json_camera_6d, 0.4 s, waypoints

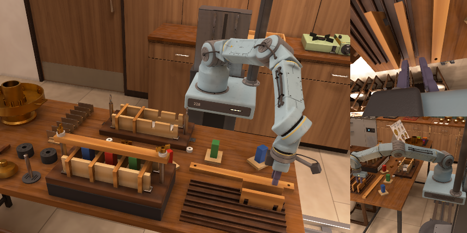R 299 190 899, -5 86 51, 24 -49 84, 21. Base. Camera 704, 5 -86 -51
{"arm": {"position": [0.299, 0.190, 0.899], "rotation": [-0.969, -0.167, 0.184, 0.243, -0.486, 0.839], "gripper": 0.021}, "base": [0.000, 0.000, 0.000]}

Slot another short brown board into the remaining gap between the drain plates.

{"arm": {"position": [0.278, 0.218, 0.920], "rotation": [-0.969, -0.166, 0.184, 0.243, -0.486, 0.839], "gripper": 0.021}, "base": [0.000, 0.000, 0.000]}
